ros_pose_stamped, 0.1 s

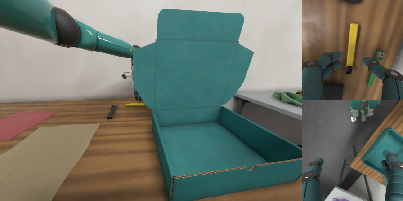R 344 -141 1176, 0 0 -100, 0 100 0, 126, tips 0 -75 146, 12 74 147, -12 74 147. L 524 546 874, 3 4 -100, 57 82 5, 47, tips 0 33 146, 12 -32 147, -12 -31 147. Base. Head 46 22. Camera 173 67 1076, 64 67 -38, 72 -69 0
right_pose: {position: {x: 0.3441, y: -0.1407, z: 1.1759}, orientation: {x: 0.000, y: -1.000, z: -0.002, w: 0.001}}
right_gripper: {position: 0.1261}
right_thumb: {thumb_x: 0.0000, thumb_y: -0.0749, thumb_z: 0.1456}
right_index: {index_x: 0.0115, index_y: 0.0736, index_z: 0.1467}
right_middle: {middle_x: -0.0115, middle_y: 0.0736, middle_z: 0.1467}
left_pose: {position: {x: 0.5238, y: 0.5464, z: 0.8745}, orientation: {x: 0.300, y: 0.953, z: 0.025, w: 0.008}}
left_gripper: {position: 0.0469}
left_thumb: {thumb_x: 0.0000, thumb_y: 0.0325, thumb_z: 0.1457}
left_index: {index_x: 0.0115, index_y: -0.0315, index_z: 0.1466}
left_middle: {middle_x: -0.0115, middle_y: -0.0315, middle_z: 0.1466}
base: {forward: 0.0000, left: 0.0000, turn_left: 0.000}
head: {pan: 0.803, tilt: 0.385}

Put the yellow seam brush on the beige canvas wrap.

right_pose: {position: {x: 0.3442, y: -0.1408, z: 1.1758}, orientation: {x: -0.001, y: -1.000, z: -0.002, w: 0.001}}
left_pose: {position: {x: 0.5237, y: 0.5464, z: 0.8684}, orientation: {x: 0.305, y: 0.952, z: 0.021, w: 0.006}}
left_gripper: {position: 0.0475}
left_thumb: {thumb_x: 0.0000, thumb_y: 0.0328, thumb_z: 0.1457}
left_index: {index_x: 0.0115, index_y: -0.0319, index_z: 0.1466}
left_middle: {middle_x: -0.0115, middle_y: -0.0318, middle_z: 0.1467}
head: {pan: 0.800, tilt: 0.385}
